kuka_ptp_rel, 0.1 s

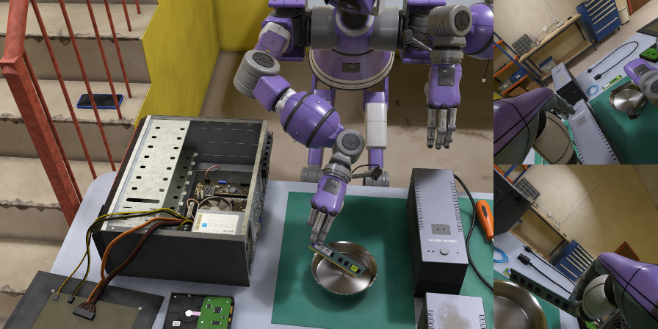R joints 140 12 -115 80 34 -75 97, 742 -52 124, 48 -25 -84, 84 -15 52, 0, tips 12 43 124, 18 55 125, 4 54 125, -10 43 56. L joints 150 47 -74 103 81 -97 53, 551 176 310, 0 0 -100, -100 0 0, 96, tips 15 12 123, 21 -106 124, 4 -106 125, -13 -107 122. Torso joints 240. Camera 1593 -17 1194, -70 -15 -70, -15 99 -7

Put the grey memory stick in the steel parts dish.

R: PTP_REL {A1 -1.52, A2 -0.99, A3 -0.13, A4 -0.98, A5 -2.35, A6 -1.76, A7 3.70}
R: SET_index({index_x 0.7, index_y 3.1, index_z 1.7})
R: SET_middle({middle_x 0.0, middle_y 1.0, middle_z 0.5})
